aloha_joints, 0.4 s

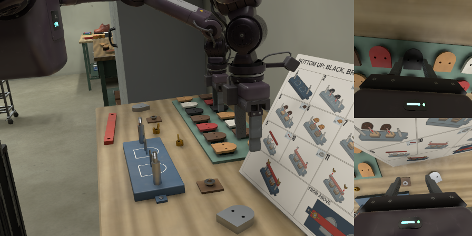R joints 110 37 -127 98 -64 13 -33, 503 -208 123, 0 0 -100, 3 -100 0, 66. L joints 91 34 -126 60 -60 18 -59, 589 335 30, 0 0 -100, 2 -100 0, 51. Torso joints 798. Base. Camera 275 -854 398, 13 94 -31, 99 -16 -7
[1.597, 0.601, -2.191, 1.040, -1.040, 0.309, -1.029, 0.46, 1.925, 0.646, -2.211, 1.702, -1.118, 0.220, -0.579, 0.60, 0.798, 0.000, 0.000, 0.000]

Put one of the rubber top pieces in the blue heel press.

[1.611, 0.608, -2.188, 1.056, -1.051, 0.307, -1.026, 0.37, 1.926, 0.646, -2.211, 1.704, -1.118, 0.219, -0.579, 0.60, 0.798, 0.000, 0.000, 0.000]
